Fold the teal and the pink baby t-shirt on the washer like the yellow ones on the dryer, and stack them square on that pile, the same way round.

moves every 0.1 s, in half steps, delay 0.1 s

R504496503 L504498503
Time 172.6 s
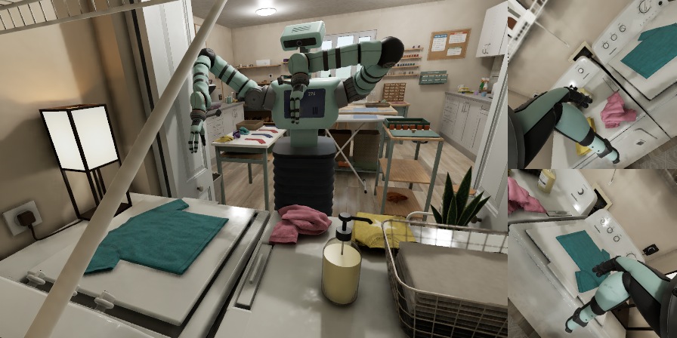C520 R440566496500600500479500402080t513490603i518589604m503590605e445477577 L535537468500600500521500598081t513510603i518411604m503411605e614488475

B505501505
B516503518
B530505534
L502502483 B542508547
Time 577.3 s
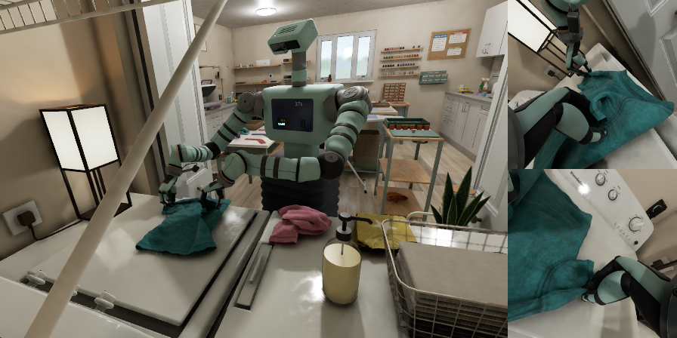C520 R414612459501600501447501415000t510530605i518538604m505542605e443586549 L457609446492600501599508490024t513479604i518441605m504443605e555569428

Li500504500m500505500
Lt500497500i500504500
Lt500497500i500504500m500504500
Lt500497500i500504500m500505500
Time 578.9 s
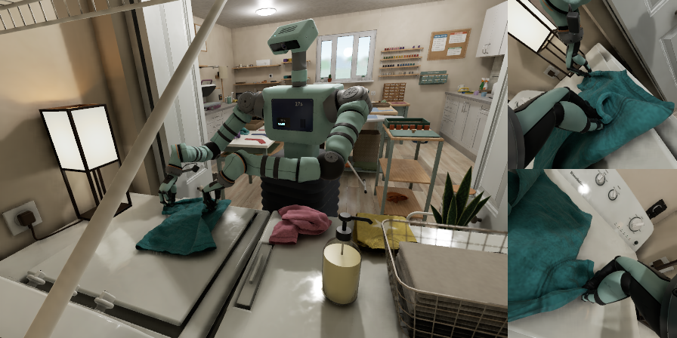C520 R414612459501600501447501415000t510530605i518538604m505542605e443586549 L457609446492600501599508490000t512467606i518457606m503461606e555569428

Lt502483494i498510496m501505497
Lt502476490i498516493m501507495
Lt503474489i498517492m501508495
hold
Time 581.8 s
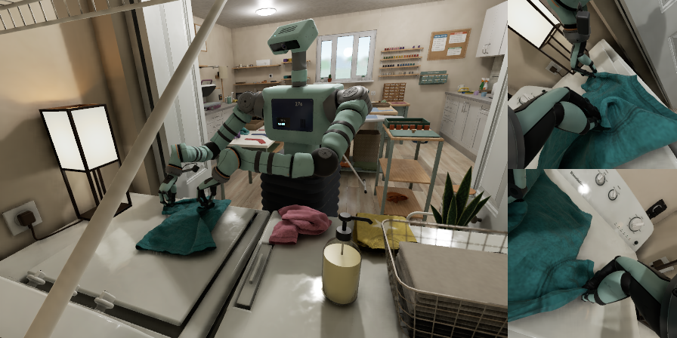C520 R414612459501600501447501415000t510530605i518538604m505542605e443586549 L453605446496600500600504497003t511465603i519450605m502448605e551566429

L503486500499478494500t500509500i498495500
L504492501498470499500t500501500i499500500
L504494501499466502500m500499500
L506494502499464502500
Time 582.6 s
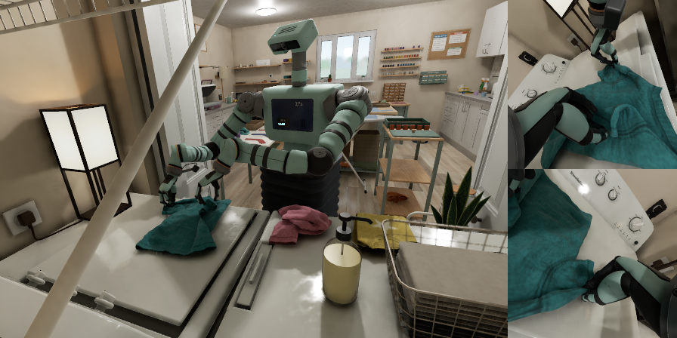C520 R414612459501600501447501415000t510530605i518538604m505542605e443586549 L455602446499600500591501540031t513483604i517438605m503439605e547566433

L507496508499464502500
L506496505499466502500
L505496507499468502500
L505496507500472500500
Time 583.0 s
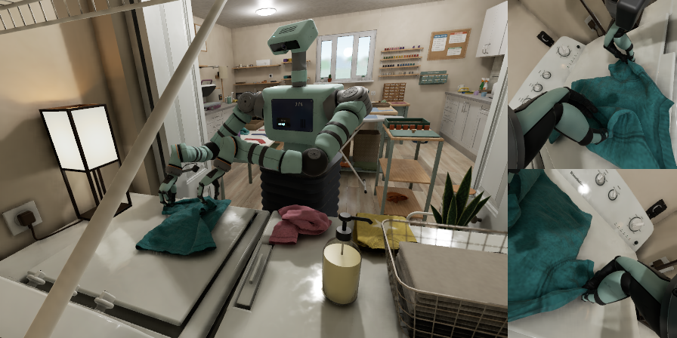C520 R414612459501600501447501415000t510530605i518538604m505542605e443586548 L455602447498600499577502563031t513483604i517438605m503439605e544568437

L505498509500474500500
L505498509499476502500
L505496507497480500500e486498514
L503496505498484499500e488492508
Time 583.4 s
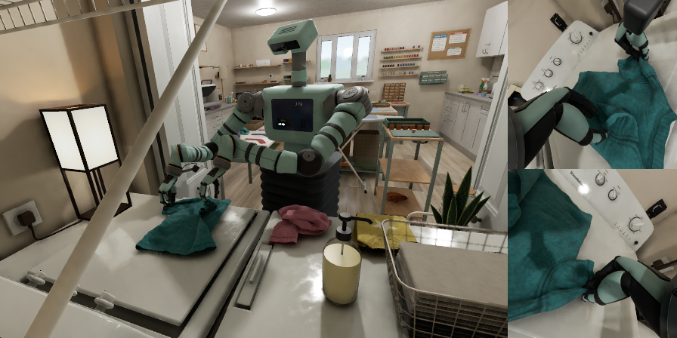C520 R414612459501600501447501415000t510530605i518538604m505542605e443586548 L456602449498600498563503578031t513483604i517438605m503439605e542570442

hold
L502498501500498500500
L503498500
hold
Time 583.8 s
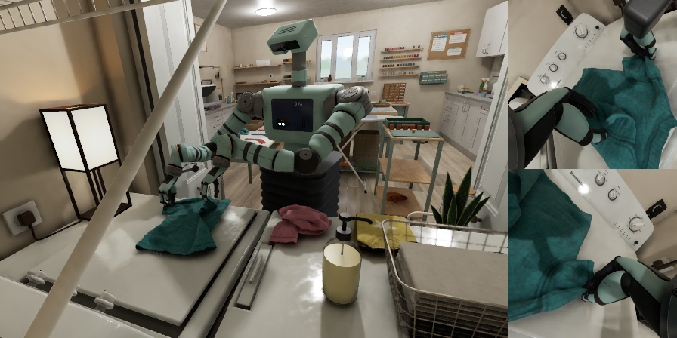C520 R414612459501600501447501415000t510530605i518538604m505542605e443586548 L456602449498600497557503582031t513483604i517438605m503439605e540569443

hold
L502502501500498500500e498492496
L500508500502496501500e497488495
L500512497503494500500e495490496
L500514497501494498500e493490499
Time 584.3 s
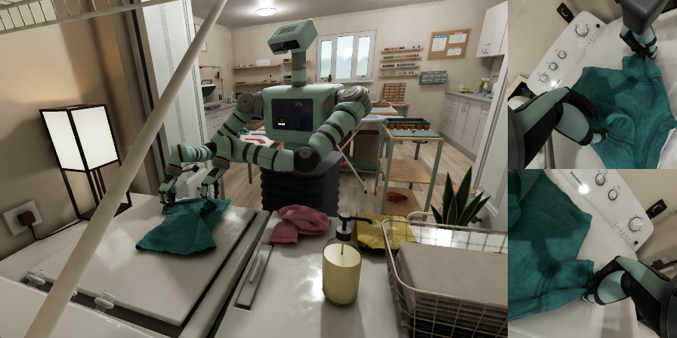C520 R414612459501600501447501415000t510530605i518538604m505542605e443586548 L456603449498600498555503583031t513483604i517438605m503439605e540568443

L500516500501494498500e492490501
L498516499503494500500e492490501
L498516499503494500500e492490501
L498514499503494500500e490490502
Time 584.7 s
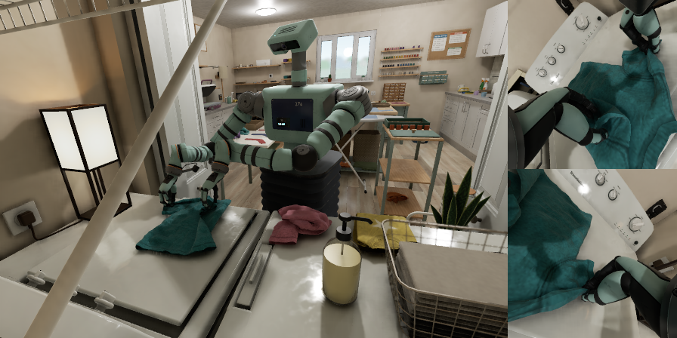C520 R414612459501600501447501415000t510530605i518538604m505542605e443586548 L455608449499600499551501586031t513483604i517438605m503439605e538566443

L500512500501494498500e492490501
L500510500500496500500e492490501
L501504498500498500500
hold
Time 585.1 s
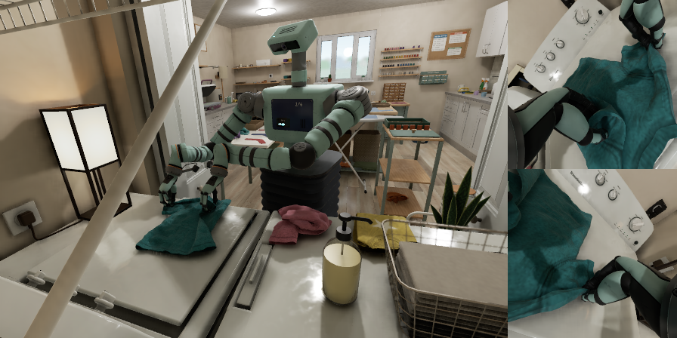C520 R414612459501600501447501415000t510530605i518538604m505542605e443586548 L454611448500600500548500588031t513483604i517438605m503439605e537564443

hold
Lt500498500i500502500m500503500
Lt500495500i500504500m500505500
Li500504500m500505500
Lt500496500i500504500m500505500
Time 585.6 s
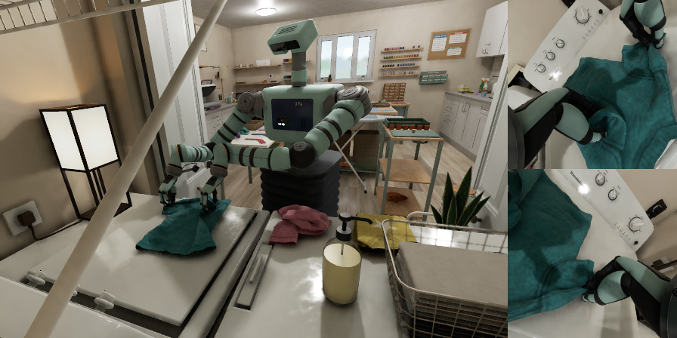C520 R414612459501600501447501415000t510530605i518538604m505542605e443586548 L455611448500600500548500588025t513480604i517441605m503442605e537564443

Lt499496500i500504500m500505500
Lt499496500i500504500m500505500
Lt500496500i500504500m500505500
Lt500496500i500505500m500505500
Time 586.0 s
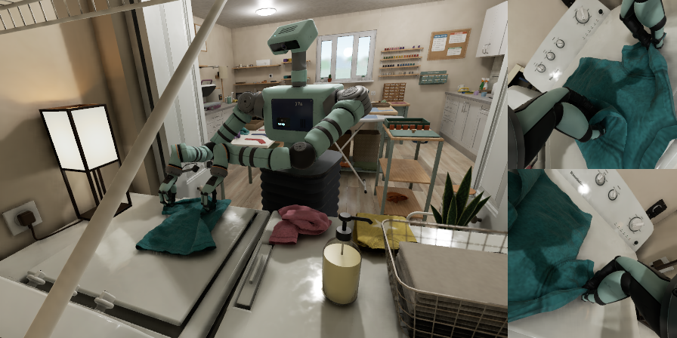C520 R414612459501600501447501415000t510530605i518538604m505542605e443586548 L455611448500600500548500588016t513475604i517446605m503448605e537564443

Lt500496500i500505500m500505500
Lt500496500i500505500m500505500
Lt500496500i500505500m500505500
Lt500496500i500505500m500506500
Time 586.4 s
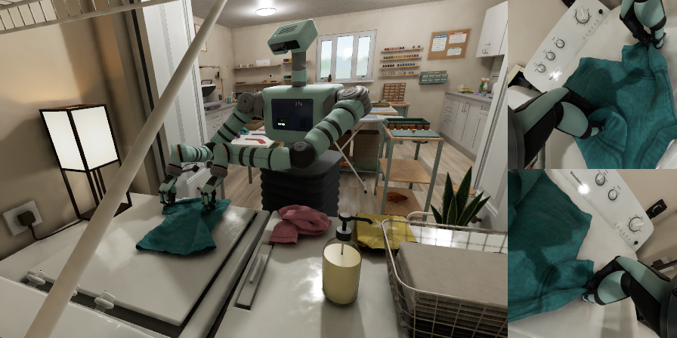C520 R414612459501600501447501415000t510530605i518538604m505542605e443586548 L455611448500600500548500588005t513471604i517451605m503454606e537564443

Lt500495500i500506500m500506500
Lt500495500i500506500m500506500
Lt500494500i500507498
Lt500492499i500507498
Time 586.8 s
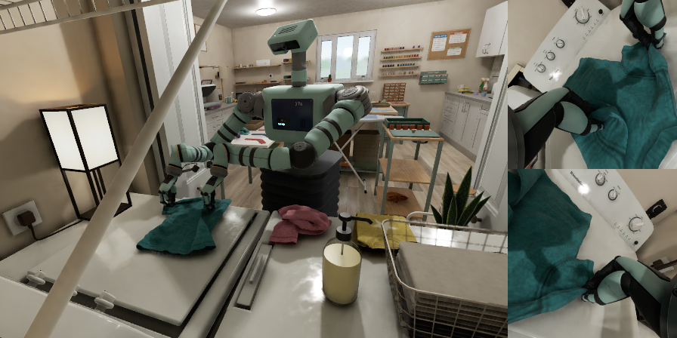C520 R414612459501600501447501415000t510530605i518538604m505542605e443586548 L455611448500600500548500588000t513469606i517456606m503459607e537564443

Lt501487496i500508497m501505497
Lt502478491i498513494m501508495
Lt502472487i497518491m501510494
Lt502472487
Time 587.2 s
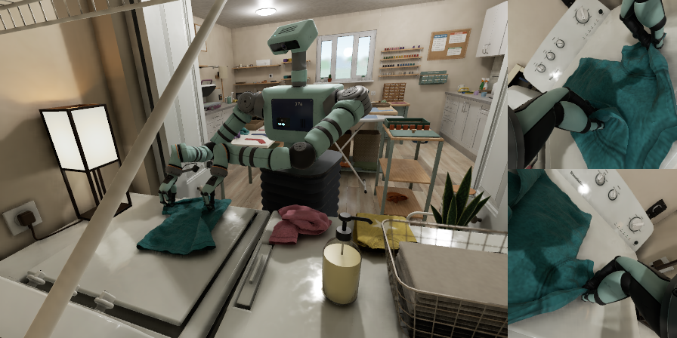C520 R414612459501600501447501415000t510530605i518538604m505542605e443586548 L455611448500600500548500588000t514467606i521458605m502461606e537564443

hold
hold
hold
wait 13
L504488501499500502500
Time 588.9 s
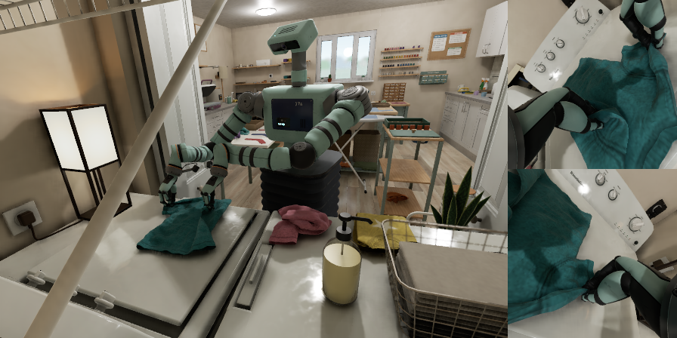C520 R414612459501600501447501415000t510530605i518538604m505542605e443586548 L455611448500600500548500588000t513467605i519458606m505461606e537564443

L509476502
L513470500497500500500
L516468500496502502500
L520464501496502502500
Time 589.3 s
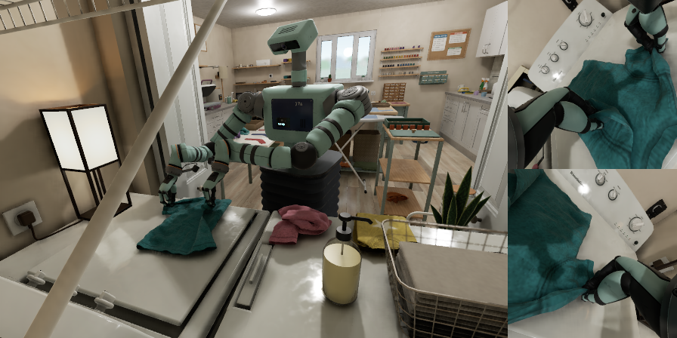C520 R414612459501600501447501415000t510530605i518538604m505542605e443586548 L456606448499600498548502588000t513467605i519458606m505461606e537564442

L523464500496500502500
L525466497496502502500
L529468495496502502500
L533470494496502502500e520500478
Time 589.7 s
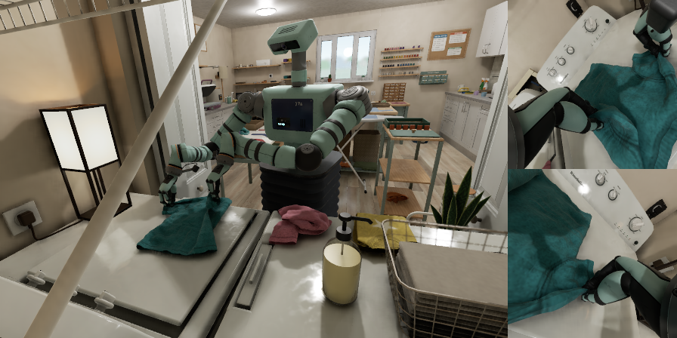C520 R414612459501600501447501415000t510530605i518538604m505542605e443586548 L461599448497600496549505587000t513467605i519458606m505461606e541565438

L538474492497502500500e523500475
L543476491497502500500
L546476491497504500500
L546478491
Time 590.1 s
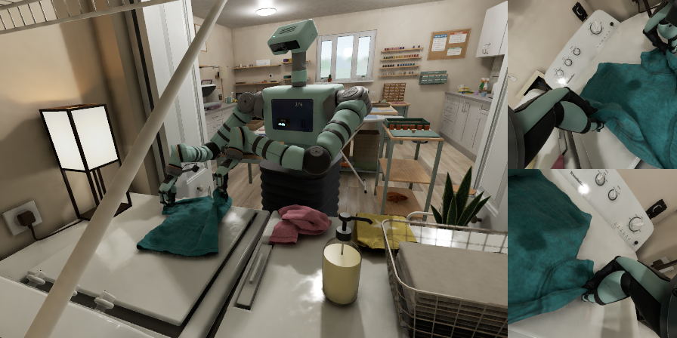C520 R414612459501600501447501415000t510530605i518538604m505542605e442586548 L469593446496600493551508586000t513467605i519458606m505461606e546566433

L544484490497502500500
L543488488
L542490490497502500500
L536492493
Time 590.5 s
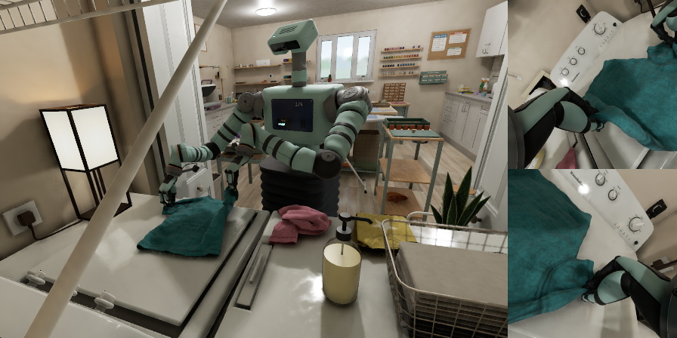C520 R414612459501600501447501415000t510530605i518538604m505542605e442586548 L479590444495600492552510585000t513467605i519458606m505461606e554568429

L529494493
L517496495
hold
hold
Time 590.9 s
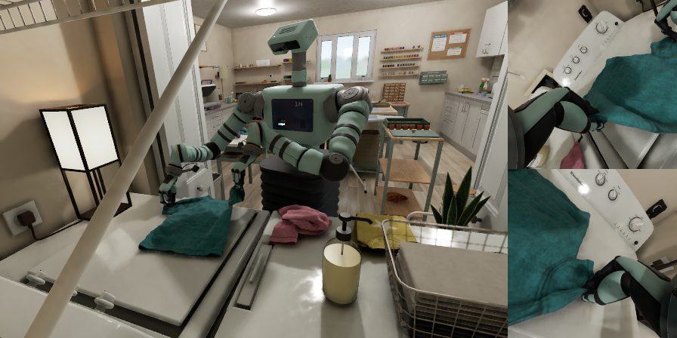C520 R414612459501600501447501415000t510530605i518538604m505542605e442586548 L483590442495599491553510584000t513467605i519458606m505461606e558569427

hold
hold
L495498503500502497500
L485498506499502494500
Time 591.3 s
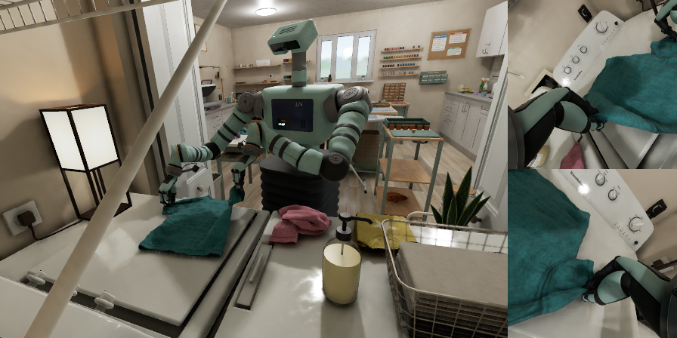C520 R414612459501600501447501415000t510530605i518538604m505542605e442586548 L483590442495599491553510584000t513467605i519458606m505461606e558570427

L478498508499502494500
L474498510501502493500e471480507
L471498510500504490500e465466502
L467498512500504490500e460456501
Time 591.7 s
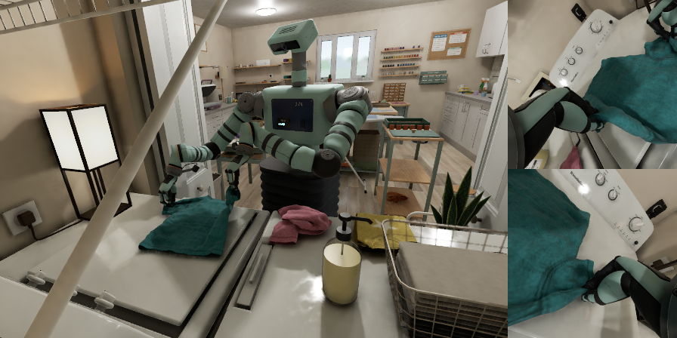C520 R414612459501600501447501415000t510530605i518538604m505542605e442586548 L478590444501600491555507583000t513467605i519458606m505461606e553567429

L464500512500502490500e459454506
L463502511500502490500e458456510
L462504513499502492500e460470521
L463508511498502490500e460484530
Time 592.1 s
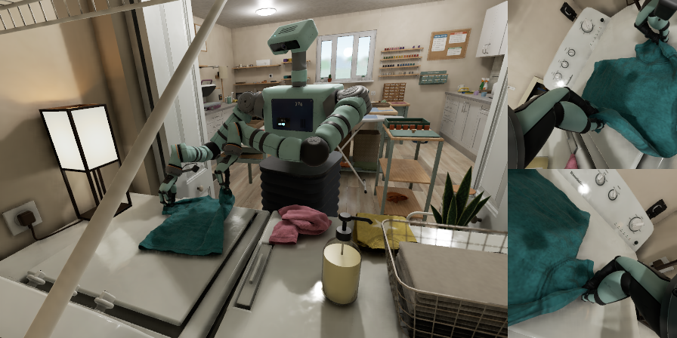C520 R414612459501600501447501415000t510530605i518538604m505542605e443586548 L469591446509599491557502582000t513467605i519458606m505461606e544557430

L464510509498500490500
L466514511498500493500
L468512510498500493500
L474512510499500494500e472484529
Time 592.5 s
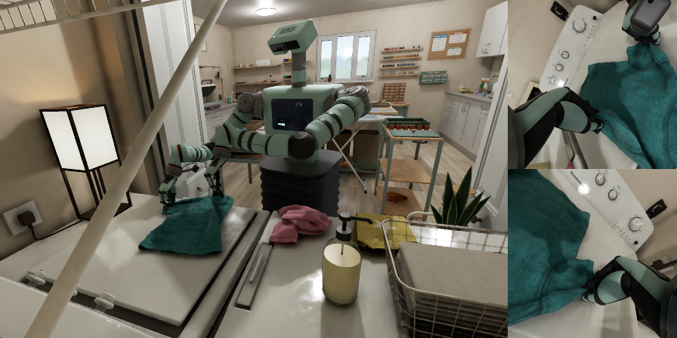C520 R414612459501600501447501415000t510530605i518538604m505542605e442586548 L461595449516598489557499582000t514467605i519458606m505461606e535554437

L478512508498500496500e477478522
L483508505498502496500e479480519
L493502502
hold
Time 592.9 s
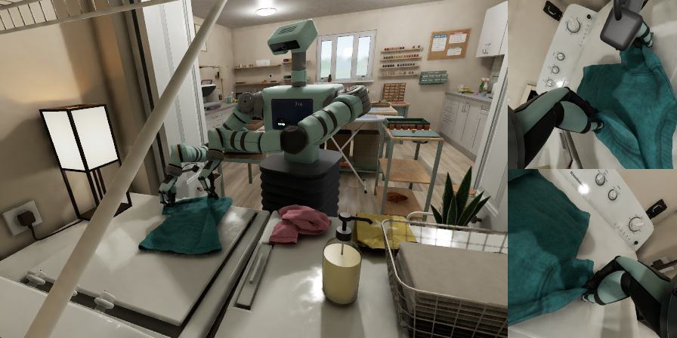C520 R414612459501600501447501415000t510530605i518538604m505542605e443586548 L456597450521597488557498582000t514467605i519458606m505461606e530550443

L503498500
hold
hold
hold
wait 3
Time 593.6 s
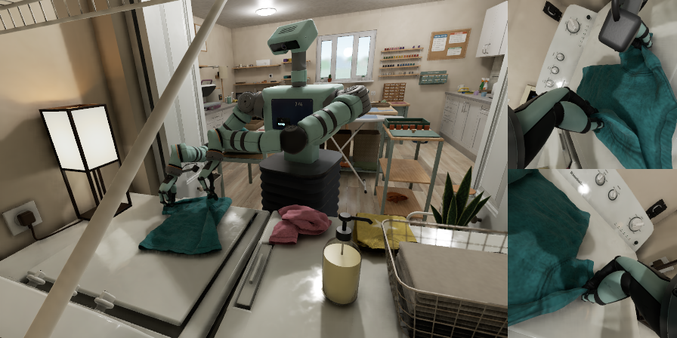C520 R414612459501600501447501415000t510530605i518538604m505542605e443586548 L456597450520597488557498582000t514466605i519458606m505462606e530550443

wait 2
L495500503500498503500
L486504504501498506500e491488508
L481506505502500507500e488480508
L479508504502500507500e488480511
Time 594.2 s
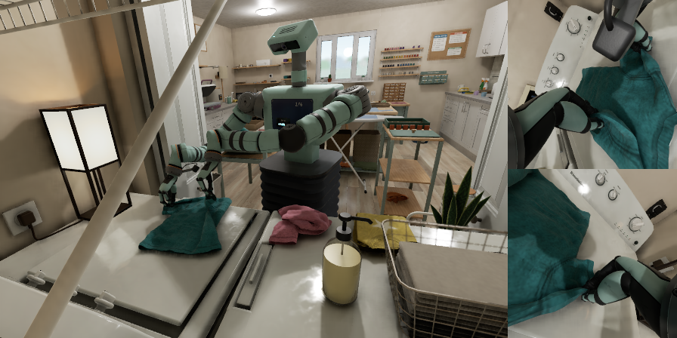C520 R414612459501600501447501415000t510530605i518538604m505542605e443586548 L454598451518598489557499582000t514466605i519457606m505462606e529549444

L482506503502500507500e488484511
L486504504502500507500e490486510
L493500502e495494506
hold
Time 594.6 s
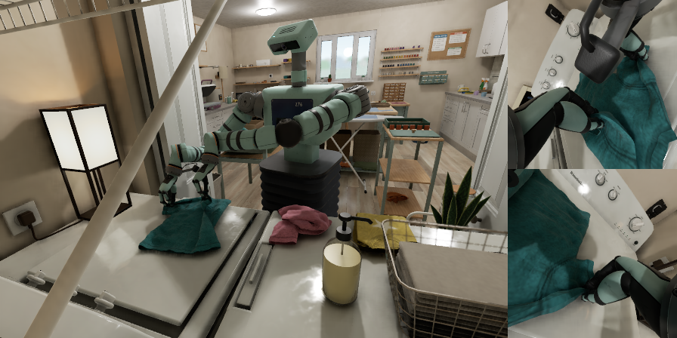C520 R414612459501600501447501415000t510530605i518538604m505542605e442586548 L450600451514599490557500582000t515466605i519457606m505462606e526546446

L502498501
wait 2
Lt501474488
Lt500484493i498509496m499500498
Lt499503498i499491500m499486500
Lt498517499i500482500m499478500
